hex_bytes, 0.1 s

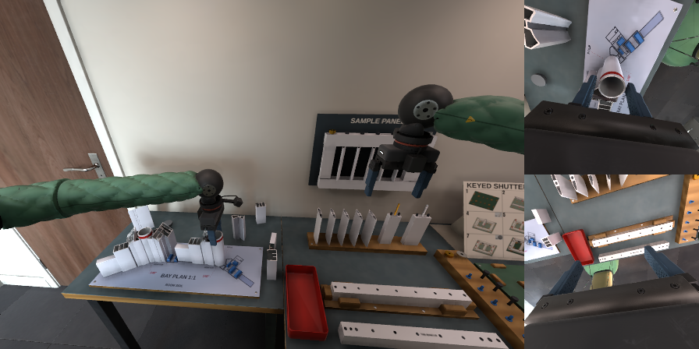R 338 268 419, 0 100 0, 100 0 -7, 110. L -162 495 495, 0 100 0, -7 0 -100, 53. Base. Camera 641, 0 46 89, 100 0 0

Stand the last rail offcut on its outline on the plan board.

7FB8007FD8008008000008237F173A7FE80180E855800800800
